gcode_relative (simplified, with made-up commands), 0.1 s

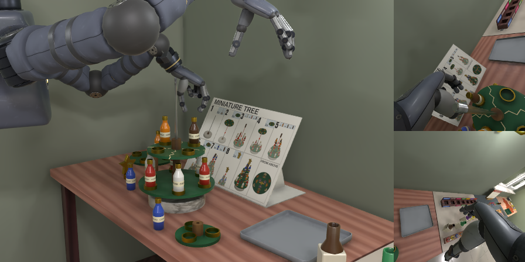R 555 -357 1294, 0 0 -100, 90 -45 0, 96, tips 15 -12 123, 21 106 124, 4 106 125, -13 107 122, -28 104 102. L 570 102 1074, 0 0 -100, -97 23 0, 32, tips 15 -23 125, 24 -71 125, 7 -70 125, -10 -41 66, -21 -39 59. Base. Camera 34 -1324 1409, 35 90 -26, 93 -36 0

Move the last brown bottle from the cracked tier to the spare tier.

T2 G91 G1 X0.2 Y-1.8 Z-0.7 A0.0 B0.2 C-0.3 S32.0
